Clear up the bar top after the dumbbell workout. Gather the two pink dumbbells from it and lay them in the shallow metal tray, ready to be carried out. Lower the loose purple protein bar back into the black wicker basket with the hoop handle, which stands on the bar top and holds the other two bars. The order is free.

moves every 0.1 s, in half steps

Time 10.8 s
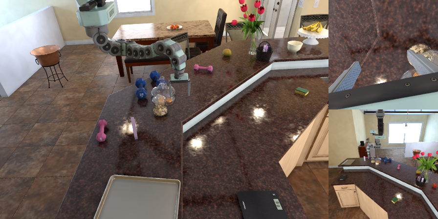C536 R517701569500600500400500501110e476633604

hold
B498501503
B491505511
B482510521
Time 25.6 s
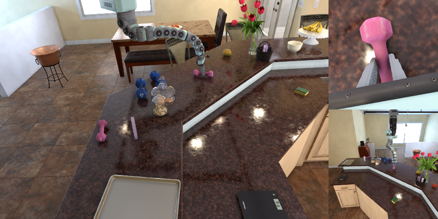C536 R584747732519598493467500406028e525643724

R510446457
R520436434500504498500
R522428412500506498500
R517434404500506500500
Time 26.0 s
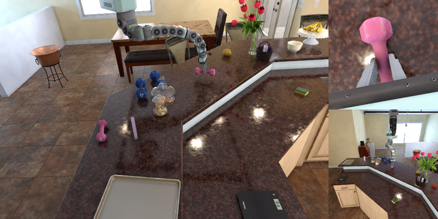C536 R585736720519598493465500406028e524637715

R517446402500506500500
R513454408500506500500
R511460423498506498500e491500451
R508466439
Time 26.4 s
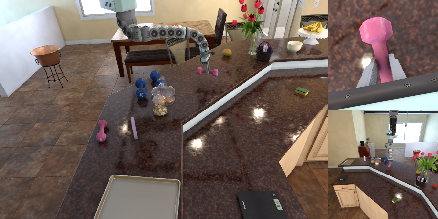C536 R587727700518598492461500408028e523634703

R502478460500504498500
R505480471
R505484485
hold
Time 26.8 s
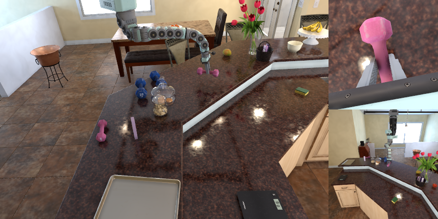C536 R588725695519598492459500409028e522634699

hold
hold
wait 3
R506488499e498506498
Re500510500
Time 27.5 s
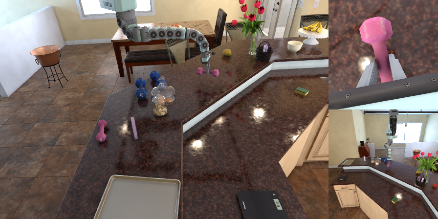C536 R588725695519598492459500409028e522634699

hold
hold
hold
hold
B501500498
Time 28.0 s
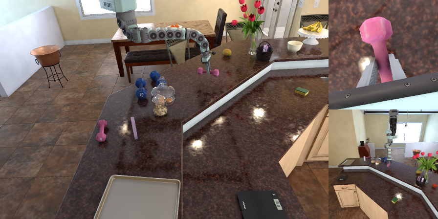C536 R588725695519598492459500409028e522635699

B506501494
B513503487
B520505479
B526506471
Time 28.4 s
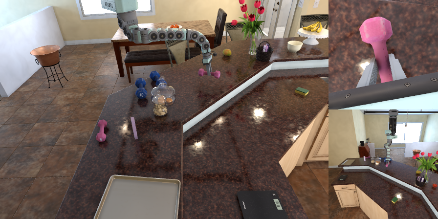C536 R590725685519598491456500410028e524635691

B533506465
B539507459
B544509453
R502490498 B548510448
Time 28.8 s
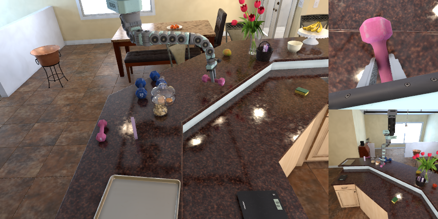C536 R593725651517598489445500416028e528635665

B553510443
B558510438
B562510434
B565511432
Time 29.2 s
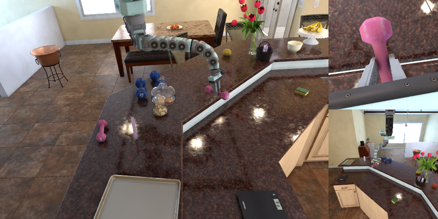C536 R590725606515598486432500426028e528635625

B567512429
B568512427
B569511426
B570511425
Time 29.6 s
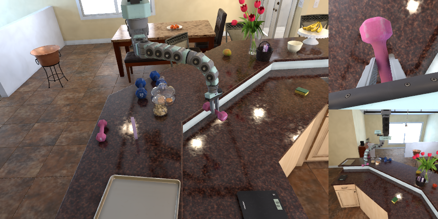C536 R572725540512598483416500445028e518635579

B570511425
B569512426
B568512428
B565511431
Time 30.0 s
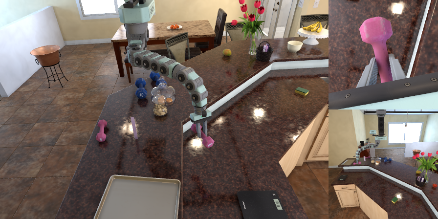C536 R542725485507598481406500466028e498635535

B562510434
B559510437
B555510441
B550510446
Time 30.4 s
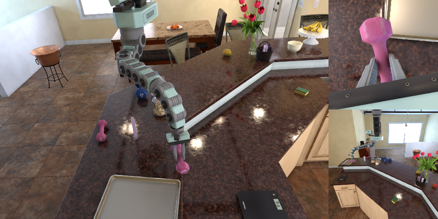C536 R510725448504598480402500483028e473635502

B545509451
B540508457
B535507463
B529506469
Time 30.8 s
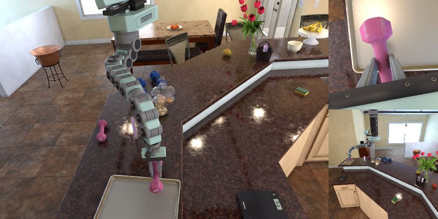C536 R480725422501598479400500497028e452635482

B522505476
B515503484
B508502491
hold
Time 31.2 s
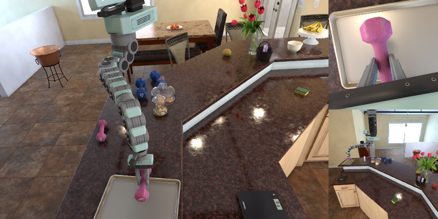C536 R464725412499598479400500504028e443635475

hold
hold
hold
hold
R496492496
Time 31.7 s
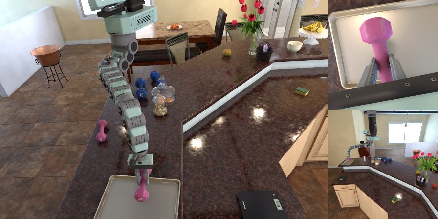C536 R464725412499598479400500504028e443635475

R491494495
R481498494
R473504491500502500500
R461510488500506500500
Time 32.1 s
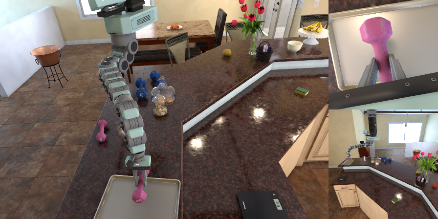C536 R462726411499598479400500504028e441636474

R454512484502508500500
R446516485502510500500
R442520485500510500500
R443526487500508500500
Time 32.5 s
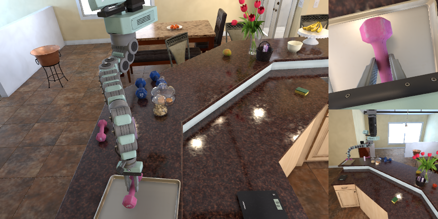C536 R450733408498598481401500511028e435640472

R449528489500506500500
R467530491
R485530495
R498526498
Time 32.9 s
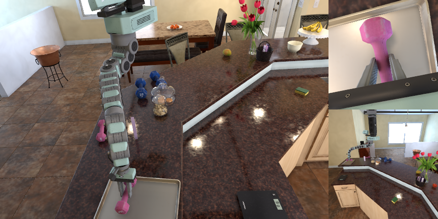C536 R442741407498598481401500514028e432647470

R500520498
R502510496
R500500496
R502494496
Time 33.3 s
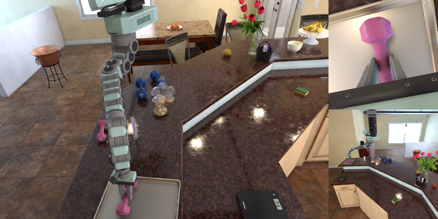C536 R442746407497598480401500514028e433650470

R502494498502500500500
hold
hold
hold
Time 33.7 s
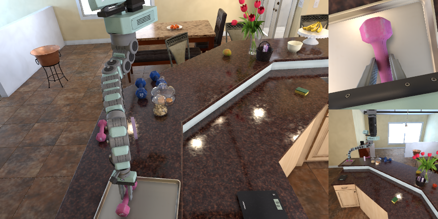C536 R442746407497598481401500514028e433651470

R500502498502500500526
hold
hold
R500500498500500498500
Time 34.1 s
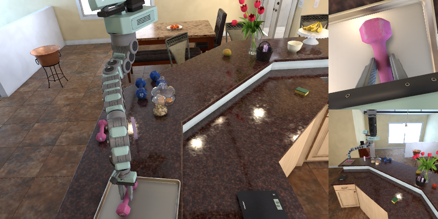C536 R442746406497598481401499514036e433651470

R502502502
hold
hold
hold
R500494500
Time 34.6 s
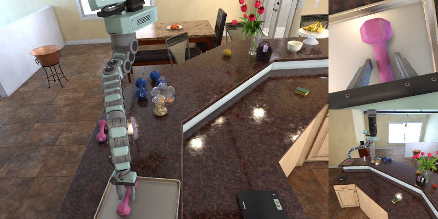C536 R442746406497598481401500514054e433651470

R500486500
R500468500
R500446500
R485432508502494500500
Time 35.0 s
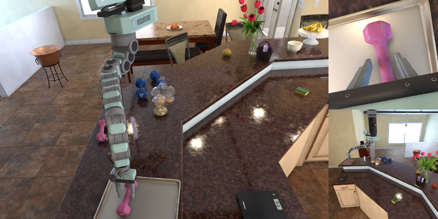C536 R442741406497598480401500514054e432645470

R460430522506486499500
R433440537510470499526
R418460548516450498500
R409480557518438500500
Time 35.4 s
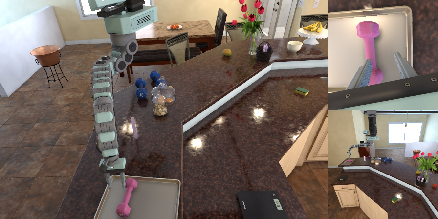C536 R432728411500599484400499498054e419635475

R406492563518434502500
R415500560517438504500
R429502553515448505500
R450500539510460503500
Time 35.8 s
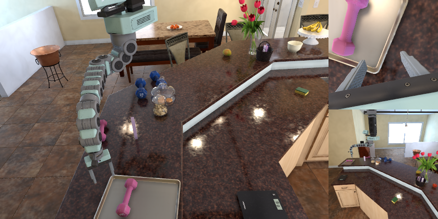C536 R413726425501600496412499452080e406634479

R466500527508474503500
R483500516506486501500
R493500507
hold
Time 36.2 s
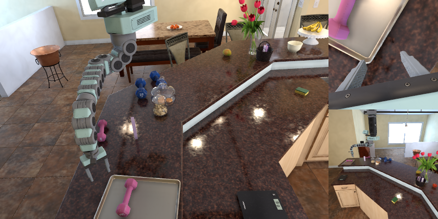C536 R408726428501600500419501441080e403634480

R500500502500500502500
hold
R500500500500500500500
B499500500
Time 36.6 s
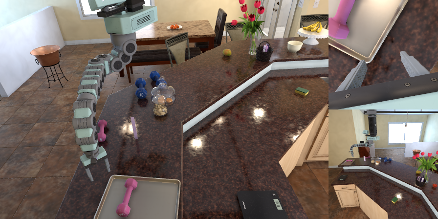C536 R408726428500600500419500441080e403634480

B494500494
B486501484
B475503473
B465504463
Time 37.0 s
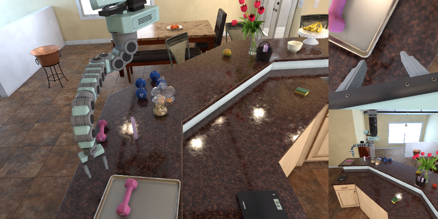C536 R404726433500600500417500444080e401634487

B457505453
B450507444
B443508437
B438509433
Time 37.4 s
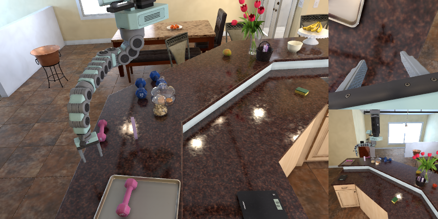C536 R389726462500600500409500459080e395634514

B436510430
B435510428
B434510427
B436510429
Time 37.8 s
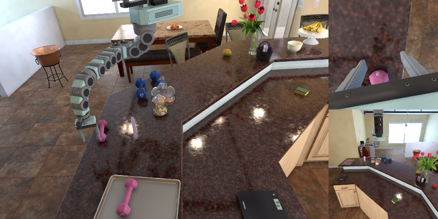C536 R377726501500600500402500480080e395634550

B440509433
B445508439
B451507446
B459505455
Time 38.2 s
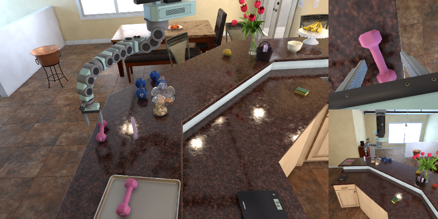C536 R375726536500600500400500499080e401634581

B467504464
B477503474
B487501485
hold
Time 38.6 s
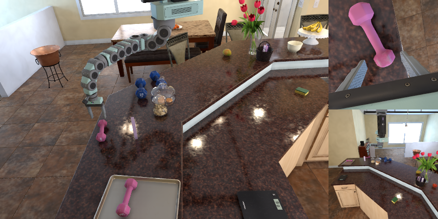C536 R376726551500600500400500507080e406634594

hold
hold
hold
hold
R501506494500500500482
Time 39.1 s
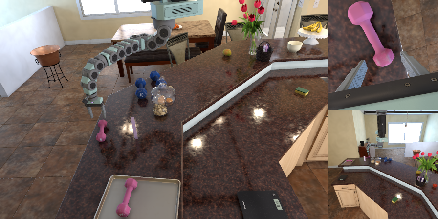C536 R375726551500600500400500508080e405634594

R505514485498498500500
R508524475492492501500
R507530471486486501500
R509536465480478500500
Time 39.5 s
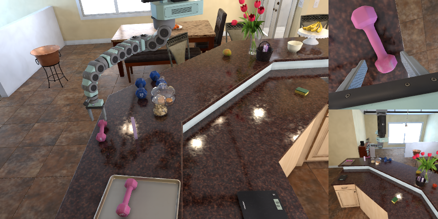C536 R377731547500600496400500503075e406638593

R512542461476476500500
R514552458478478500500
R512558461482482500500
R509562473488488499500
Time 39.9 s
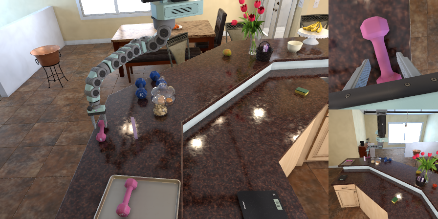C536 R379741539503598482401501487062e406648594

R501558490
R500544496
R498528498
R498512498
